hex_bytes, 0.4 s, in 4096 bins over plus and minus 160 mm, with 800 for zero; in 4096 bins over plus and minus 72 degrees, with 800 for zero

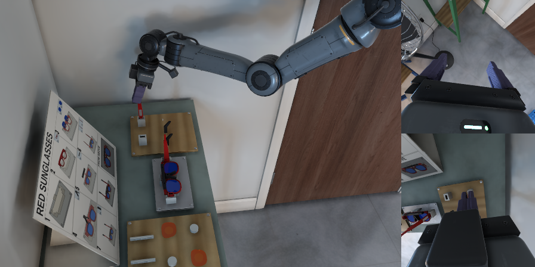R -178 865 1006, -30 94 -14, -15 10 98, 4. L 408 795 289, -35 85 39, 78 3 63, 94. Base. Camera 1811, 3 71 70, 100 -4 0

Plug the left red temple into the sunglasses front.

83A69B696800800800FFF800800800800800800000800800800
